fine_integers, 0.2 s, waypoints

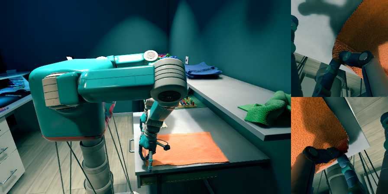R 285 -138 786, -24 1 -97, -94 -25 23, 0, tips 0 -10 122, 75 0 122, 0 4 124, -80 0 120. L 293 83 787, -23 0 -97, 93 -29 -22, 0, tips 0 8 123, 75 0 122, 0 -4 125, -76 0 121. Base. Camera 276 -725 1298, 4 94 -33, 100 -5 -3
28498,-13790,78565,23582,-18330,-2881,41,0,-1001,12169,7527,0,12155,0,380,12444,-8037,0,12036,29274,8327,78679,-23976,-17796,2804,0,0,848,12252,7549,0,12164,0,-430,12517,-7588,0,12142,0,0,0

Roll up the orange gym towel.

29443,-13805,78669,22882,-17784,-4285,0,0,1656,10139,7491,0,12170,0,-3496,8334,-8400,0,11745,30325,8314,78794,-23225,-17245,4178,0,0,-1906,10072,7558,0,12157,0,3639,8248,-7551,0,12158,-2,0,0
